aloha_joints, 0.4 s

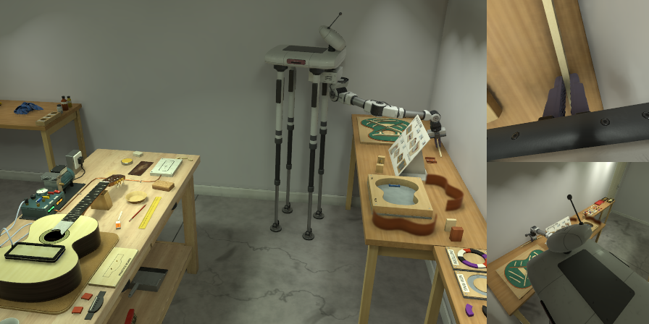R joints 36 87 -93 55 -87 68 -81, 959 -70 20, 26 15 -95, 95 13 28, 9. Torso joints 687. Base. Camera 846 -3214 1256, -35 83 -43, 92 38 -1
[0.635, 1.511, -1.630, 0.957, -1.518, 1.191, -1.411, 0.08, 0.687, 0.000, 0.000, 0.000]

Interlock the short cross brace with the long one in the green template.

[0.651, 1.540, -1.620, 0.993, -1.509, 1.215, -1.389, 0.00, 0.687, 0.000, 0.000, 0.000]
